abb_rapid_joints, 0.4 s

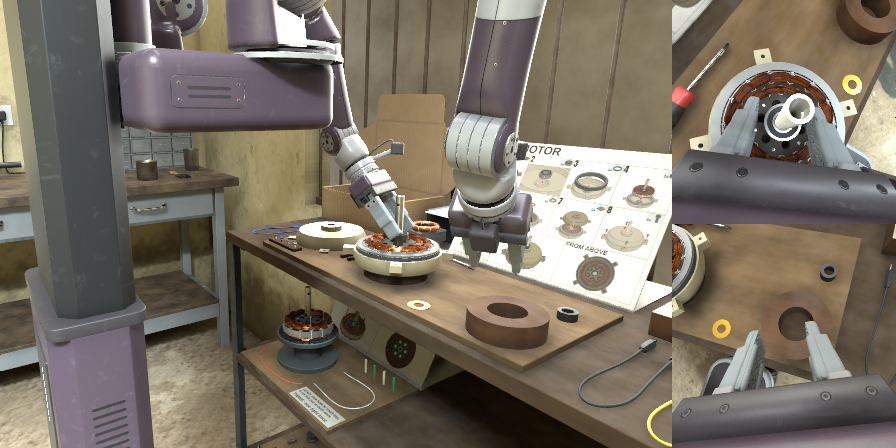R joints 48 27 74 87 115 43 -11, 341 -295 139, 59 27 -76, 42 -91 1, 47. L joints -11 35 80 52 109 34 19, 425 -8 109, 25 -60 -77, -92 -38 0, 54. Torso joints 881. Base. Camera -242 -705 352, 57 78 -24, 81 -59 1
T_ROB_R: MoveAbsJ [48.1,26.6,74.0,86.6,115.3,43.1,-11.3], vmax, fine, tool0;
T_ROB_R: g_MoveTo 46.6;
T_ROB_L: MoveAbsJ [-11.5,35.2,79.6,52.3,108.6,34.3,19.5], vmax, fine, tool0;
T_ROB_L: g_MoveTo 53.7;
Set_torso [881.2];
Set_base [0.0,0.0,0.0];

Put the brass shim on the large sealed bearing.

T_ROB_R: MoveAbsJ [47.3,28.6,71.5,87.0,112.2,42.0,-7.2], vmax, fine, tool0;
T_ROB_L: MoveAbsJ [-11.0,33.7,80.1,53.4,108.3,34.4,19.2], vmax, fine, tool0;
T_ROB_L: g_MoveTo 53.8;
Set_base [0.2,0.1,0.0];
